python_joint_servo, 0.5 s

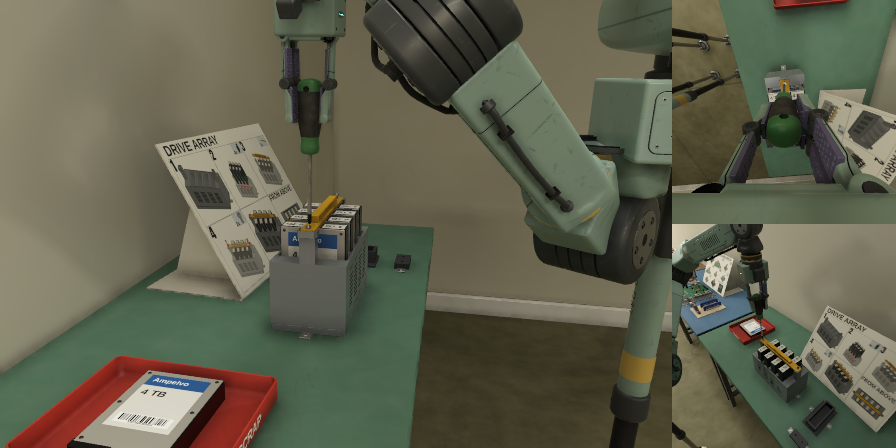R joints -55 124 56 98 48 111 -146, 592 -62 336, 1 -3 -100, 99 -12 2, 31. Torso joints 607. Base. Camera 406 682 385, 19 -95 -27, -98 -20 1
arm.servo_j([-0.958, 2.156, 0.976, 1.710, 0.842, 1.935, -2.544])
arm.gripper.move(0.031)
torso.move(0.607)
base.move(0.000, 0.000, 0.000)

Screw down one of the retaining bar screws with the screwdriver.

arm.servo_j([-0.954, 2.144, 0.980, 1.726, 0.854, 1.928, -2.548])
arm.gripper.move(0.001)
